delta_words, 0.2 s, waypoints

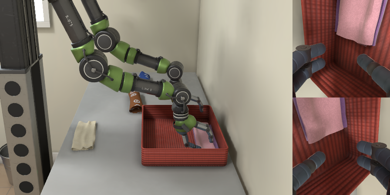R 235 715 1303, 69 72 -1, 72 -69 -2, 43, tips 0 -31 146, 12 30 146, -12 29 147. L 239 717 1604, 69 72 -2, -72 69 1, 44, tips 0 31 146, 12 -30 147, -12 -30 147. Base. Camera 1587, 0 37 93, 100 0 0

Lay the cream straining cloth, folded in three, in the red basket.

R left 19 up 37 away 3 tipaway 0 open 11t500494500i500506500m500506500 L left 20 up 37 near 2 tipright 1 open 10t500505500i500495500m500496500 B500500500
